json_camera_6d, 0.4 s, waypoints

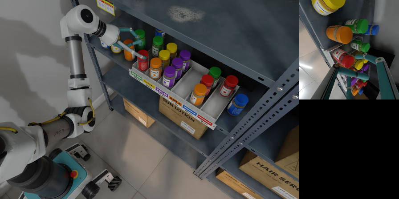R -53 -225 915, 64 20 75, 76 -33 -56, 83, tips 0 54 154, 25 14 199, -52 30 199. Base. Camera 1573, 0 -52 -85
{"arm": {"position": [-0.053, -0.225, 0.915], "rotation": [-0.133, -0.925, 0.357, 0.760, -0.326, -0.562], "gripper": 0.083, "thumb": [0.000, 0.054, 0.154], "index": [0.025, 0.014, 0.199], "middle": [-0.052, 0.030, 0.199]}, "base": [0.000, 0.000, 0.000]}

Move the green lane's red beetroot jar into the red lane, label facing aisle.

{"arm": {"position": [-0.050, -0.215, 0.940], "rotation": [-0.083, -0.926, 0.367, 0.766, -0.295, -0.571], "gripper": 0.082, "thumb": [0.000, 0.054, 0.154], "index": [0.026, 0.015, 0.199], "middle": [-0.052, 0.030, 0.199]}, "base": [0.000, 0.000, 0.000]}
